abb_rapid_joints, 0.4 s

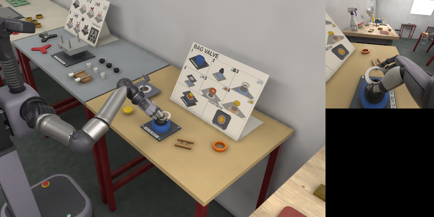R joints 143 86 57 109 44 100 -46, 468 -486 937, 65 -23 -72, -32 -95 0, 36, tips 13 7 105, 13 73 105, 5 38 54, -8 35 48. Torso joints 567. Base. Camera -240 -1303 1766, 53 61 -59, 75 -66 -1
MoveAbsJ [142.9,85.7,56.5,109.0,43.7,99.8,-46.5], vmax, fine, tool0;
g_MoveTo 36.0;
Set_thumb [12.7,7.0,104.6];
Set_index [12.5,73.3,105.3];
Set_middle [5.1,37.8,53.9];
Set_ring [-8.2,35.0,48.3];
Set_torso [566.9];
Set_base [0.0,0.0,0.0];

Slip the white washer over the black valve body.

MoveAbsJ [140.6,79.9,55.2,109.3,46.1,106.2,-35.7], vmax, fine, tool0;
g_MoveTo 20.6;
Set_thumb [12.7,14.0,104.4];
Set_index [13.3,65.7,105.3];
Set_middle [5.1,37.8,53.8];
Set_ring [-8.2,35.1,48.2];
Set_base [0.2,0.0,0.0];
